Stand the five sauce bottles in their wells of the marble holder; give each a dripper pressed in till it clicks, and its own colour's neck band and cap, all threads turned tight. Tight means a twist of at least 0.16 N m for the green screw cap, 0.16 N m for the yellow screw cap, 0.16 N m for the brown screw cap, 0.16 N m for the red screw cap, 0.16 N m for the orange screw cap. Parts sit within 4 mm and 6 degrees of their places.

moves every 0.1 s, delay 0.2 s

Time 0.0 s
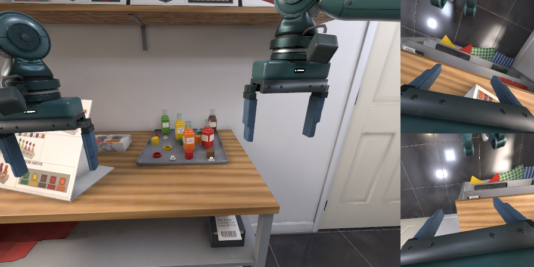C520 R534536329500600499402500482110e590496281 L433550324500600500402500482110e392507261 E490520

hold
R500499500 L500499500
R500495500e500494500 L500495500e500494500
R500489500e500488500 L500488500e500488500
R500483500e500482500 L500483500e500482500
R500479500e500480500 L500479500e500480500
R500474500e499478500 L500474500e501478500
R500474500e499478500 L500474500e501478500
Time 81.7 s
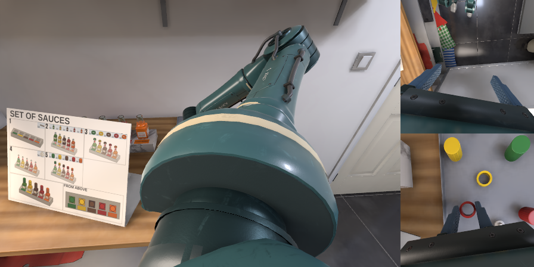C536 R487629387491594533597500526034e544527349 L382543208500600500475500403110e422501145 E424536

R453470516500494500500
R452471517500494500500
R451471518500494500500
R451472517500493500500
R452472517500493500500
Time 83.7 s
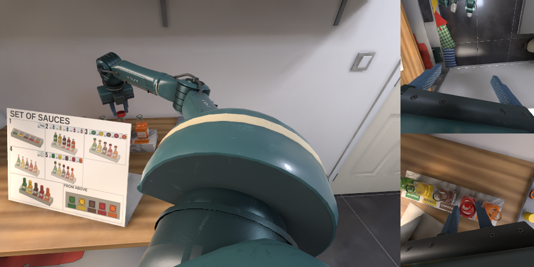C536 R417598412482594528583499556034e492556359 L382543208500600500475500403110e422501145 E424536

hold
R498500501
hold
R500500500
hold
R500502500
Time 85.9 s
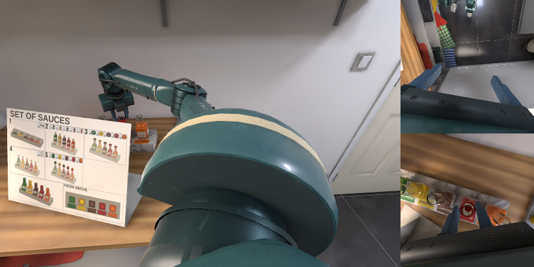C536 R416606412482594528583499556034e490558358 L382543208500600500475500403110e422501145 E424536

R500506500
hold
hold
R500500500
hold
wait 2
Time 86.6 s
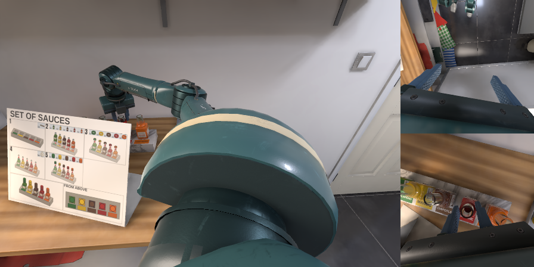C536 R416608412481594528583500556034e491559358 L382543208500600500475500403110e422501145 E424536

hold
hold
R500500500500500500513
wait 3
R500496500
R500486500
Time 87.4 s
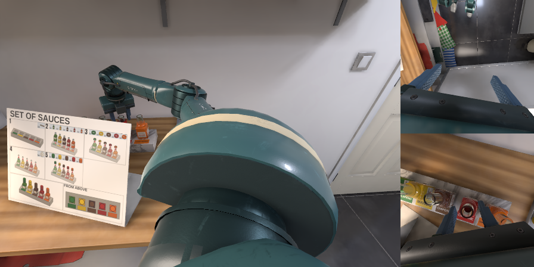C536 R416608412482594528583499556047e490559358 L382543208500600500475500403110e422501145 E424536

R500475501
R503466501501502501500
R508464503501504501500
R517469507502505501500
R528481512502505500500
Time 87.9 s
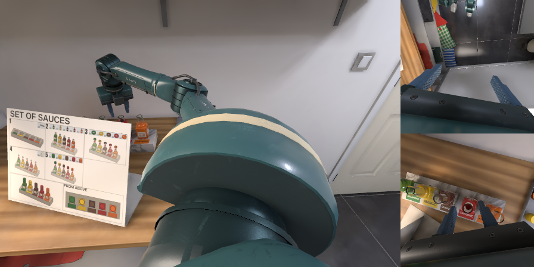C536 R416597412481594529584500554047e491556359 L382543208500600500475500403110e422501145 E424536

R539495516502506500500
R546507518502506501500
R548515519502507501500
R548520519502507501500
R549522519502507501500
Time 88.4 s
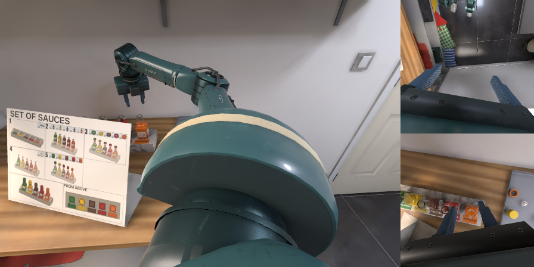C536 R434592420483592535589499546047e504552361 L382543208500600500475500403110e422501145 E424536

R549521519502507501500
R548521519502508500500
R548521519503508500500
R548522520503507501500
R548521519502507501500
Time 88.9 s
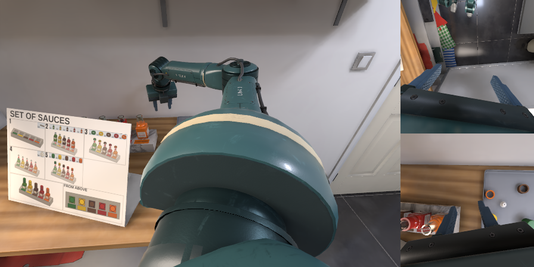C536 R459604429488591540594498533047e522546360 L382543208500600500475500403110e422501145 E424536

R549521519502507501500
R549522519503507501500
R549522519503507500500
R548524518502508500500
R547526518502508501500
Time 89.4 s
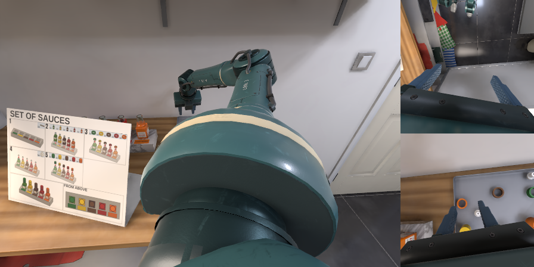C536 R485615439491589546598499521047e530539358 L382543208500600500475500403110e422501145 E424536

R541528516502507501500
R530528512502506500500
R518523507502504500500
R507512503
R502503501
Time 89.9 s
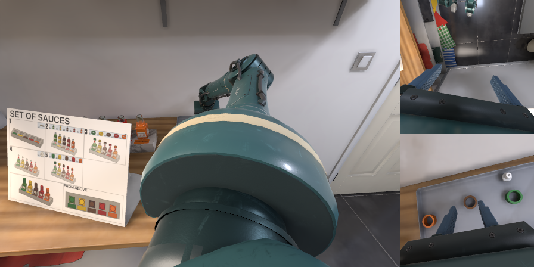C536 R505629447496587549600500508047e528542358 L382543208500600500475500403110e422501145 E424536

hold
hold
R499504505
R498508510
R498513509
R499514505
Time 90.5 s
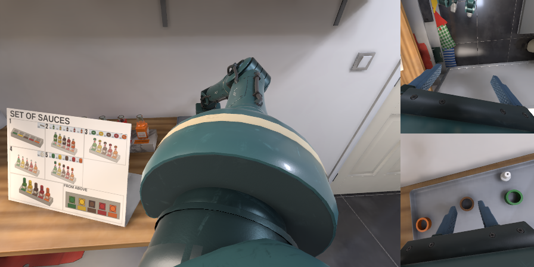C536 R506631448496586550600500507047e526545359 L382543208500600500475500403110e422501145 E424536

R500509502
hold
R501500500
R501501500500500500480
hold
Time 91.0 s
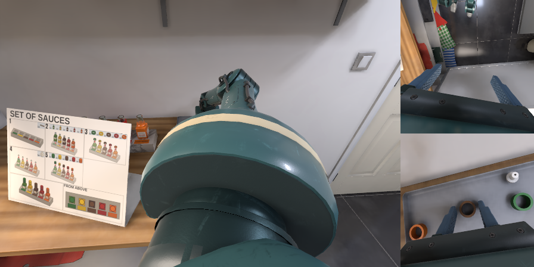C536 R505636451496586550600500507047e522551360 L382543208500600500475500403110e422501145 E424536

R500500500
hold
hold
hold
R499490500500500500490
R498479499
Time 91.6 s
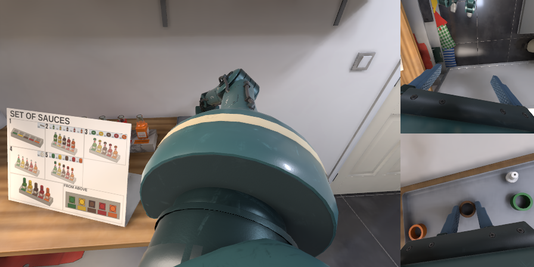C536 R506636451496586550600500507035e522551360 L382543208500600500475500403110e422501145 E424536

R489474496500497500500
R477476492500494500500
R464477487500491500500
R455477484499489500500
R449478482499488500500
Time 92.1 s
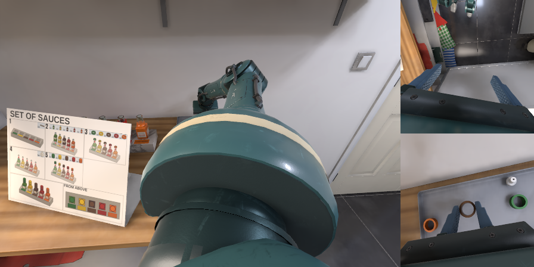C536 R501627449495586550599500512035e526545359 L382543208500600500475500403110e422501145 E424536

R448479481500488500500
R447479480500489500500
R448480481500489501500
R448481481500488501500
R448480481500488500500
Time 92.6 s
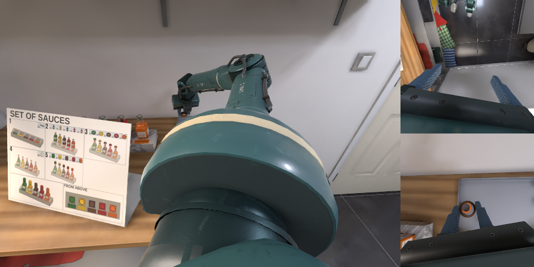C536 R476615440485587548595499531035e528542359 L382543208500600500475500403110e422501145 E424536

R447480480500488500500
R448480480500489500500
R449481480500489500500
R448480481499488500500e473512504
R448480481499488500500
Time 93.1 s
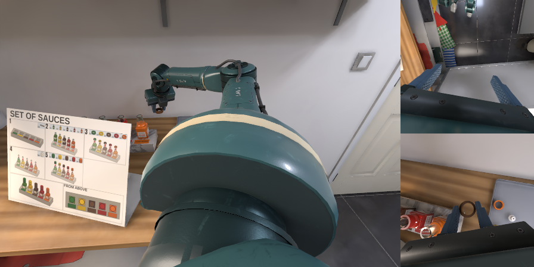C536 R449605430475587544586499550035e521547360 L382543208500600500475500403110e422501145 E424536

R447479480500488501500
R449482480500489500500
R448481480500489500500
R448485480500489500500
R449490480501489500500
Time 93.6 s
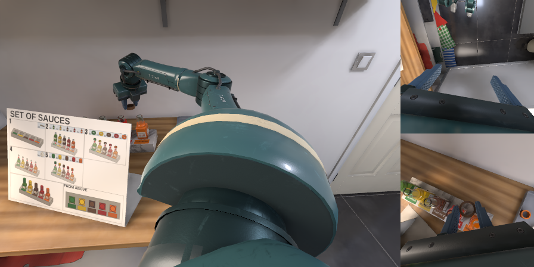C536 R422594420467587537574500567035e504553361 L382543208500600500475500403110e422501145 E424536

R459502484501490500500
R469512488500492501500
R484520494500495501500
R494520498
R499514500500499500500
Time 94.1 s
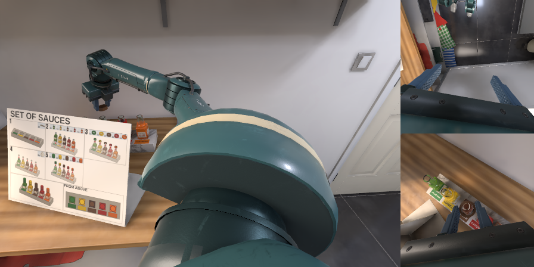C536 R399592411461587530561499580035e485555358 L382543208500600500475500403110e422501145 E424536

hold
hold
hold
R500501500
R499503500
R498505500
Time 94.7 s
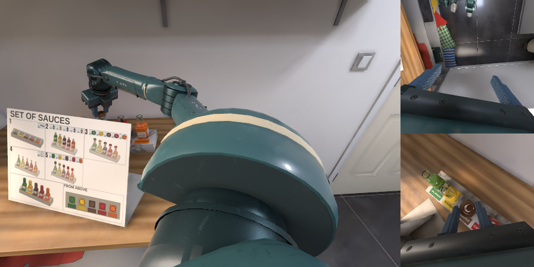C536 R397598410460587529559500581035e484557357 L382543208500600500475500403110e422501145 E424536

R499506500
R500506500
R500506500
R500505500
R500507500
